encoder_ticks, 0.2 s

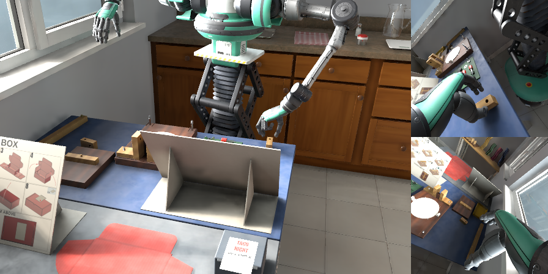R joints 58 100 -44 128 -91 62 -158, 399 -332 1158, 0 -1 -100, 98 21 0, 96, tips 15 -12 123, 21 106 124, 4 106 125, -13 107 122, -28 104 102. L joints 8 93 -60 112 136 -26 -103, 238 333 813, 0 0 -100, -30 96 0, 36, tips 15 -21 124, 24 -72 126, 6 -72 126, -10 -41 66, -21 -39 59. Torso joints 353. Base. Camera 1605 827 1542, -76 -45 -46, -51 86 0
2708,3184,1548,3509,1007,2750,252,96,15,-12,123,21,106,124,4,106,125,-13,107,122,-28,104,102,2136,3110,1365,3318,3595,1755,881,36,15,-21,124,24,-72,126,6,-72,126,-10,-41,66,-21,-39,59,353,0,0,2048

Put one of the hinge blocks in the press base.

2708,3184,1548,3509,1007,2750,253,96,15,-12,123,21,106,124,4,106,125,-13,107,122,-28,104,102,2135,3105,1365,3313,3591,1754,881,36,15,-21,124,23,-72,125,6,-72,125,-10,-41,66,-21,-39,60,353,0,0,2048
